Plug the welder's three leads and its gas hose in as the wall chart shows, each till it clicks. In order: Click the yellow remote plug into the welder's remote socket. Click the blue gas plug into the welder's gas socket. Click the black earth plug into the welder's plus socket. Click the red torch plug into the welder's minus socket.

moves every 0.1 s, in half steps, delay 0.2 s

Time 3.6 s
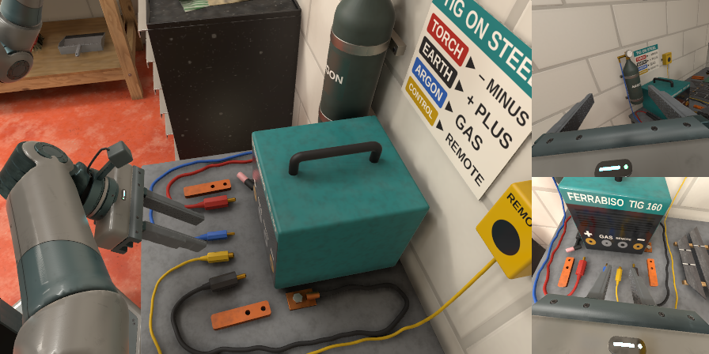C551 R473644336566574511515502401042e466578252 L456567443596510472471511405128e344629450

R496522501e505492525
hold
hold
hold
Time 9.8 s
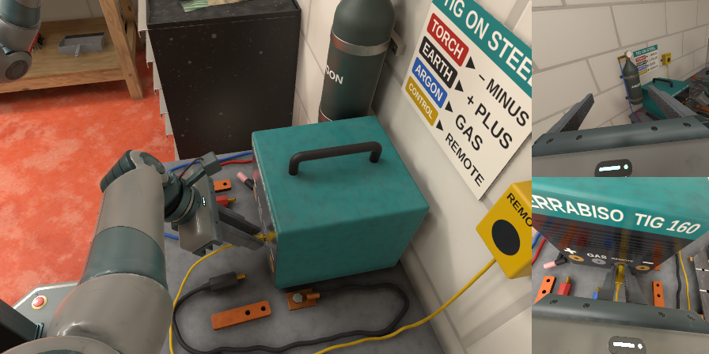C551 R498653340561578513521500402019e469568254 L455566443596510472471511405128e344629450

hold
R534498501
R536498501
R538500501
R540500501501502490500
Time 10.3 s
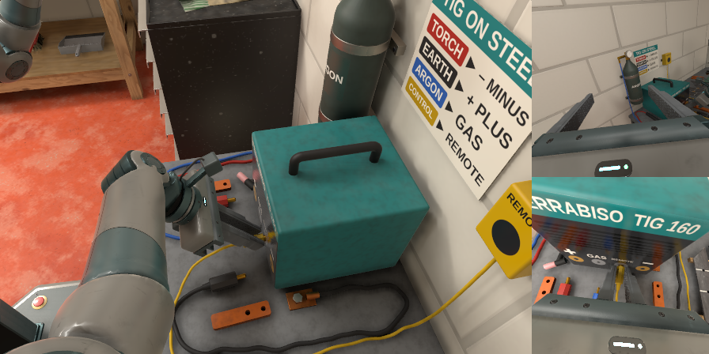C551 R498653340561578513521500402019e470568254 L455566443596510472471511405128e344629450

hold
hold
hold
R536500501
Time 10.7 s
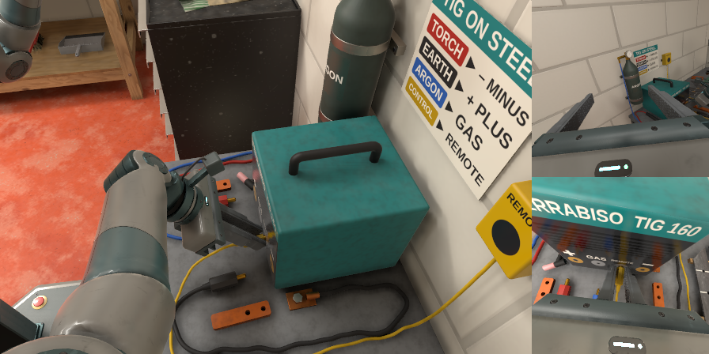C551 R499654340562578513521500402018e470568254 L455566443596510472471511405128e344629450

R538500501
R540500501
hold
R538500501
hold
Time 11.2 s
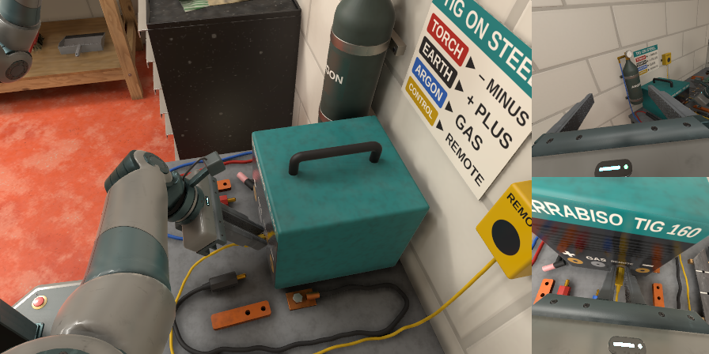C551 R500653340562578513521500402019e470568254 L455566443596510472471511405128e344629450

hold
R524500499501500494500
R512500500500500498510
R504500499500500500500
R496500497e500500502
R477500493e500500500
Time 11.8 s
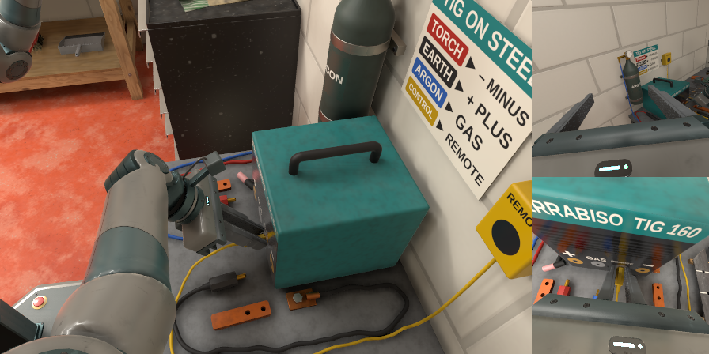C551 R500654340561578513521500402028e470568254 L455566443596510472471511405128e344629450

R453502488
R432508483
R430508483
R449506487
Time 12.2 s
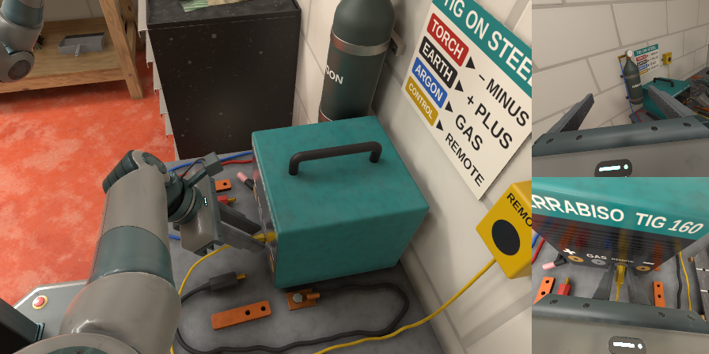C551 R496654340561578513521500402029e469569254 L456567443595510472471511405128e344629450

hold
hold
R498498500500500500484
hold
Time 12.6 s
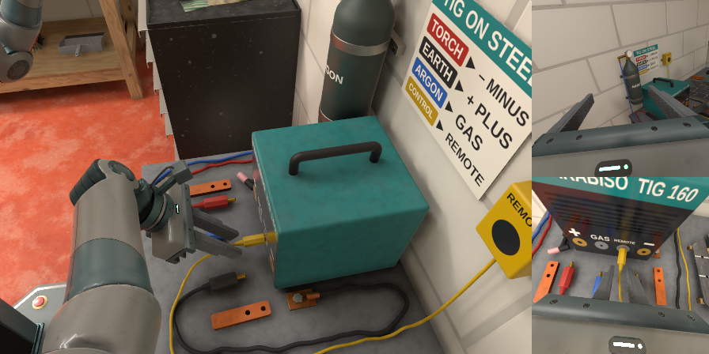C551 R488655338562578513521500402029e468572253 L455567443595510472471511405128e344629450

hold
hold
hold
hold
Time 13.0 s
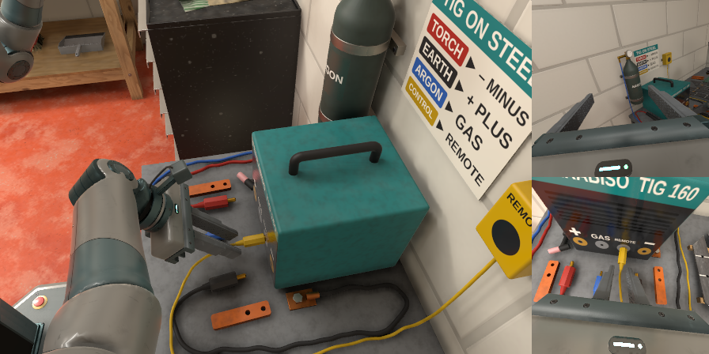C551 R488655338562578513521500402029e468572253 L456567443595510472471511405128e344629450

hold
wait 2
R506498499
R514498500
R522498501500500498500e502494502
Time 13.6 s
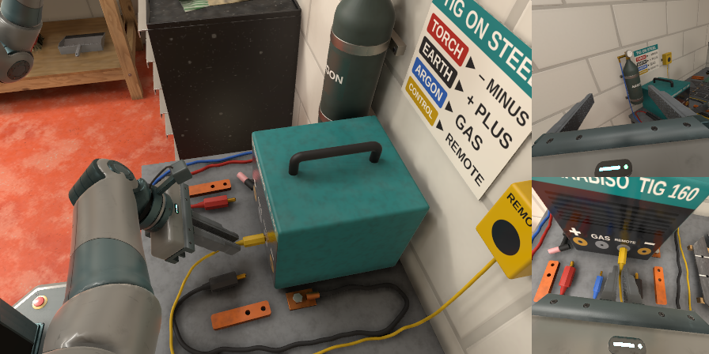C551 R488655338562578513521500402013e468572253 L456567443595510472471511405128e344629450

R526500501501500496500e504490503
R534498501501500494500
R542498502
R540498499
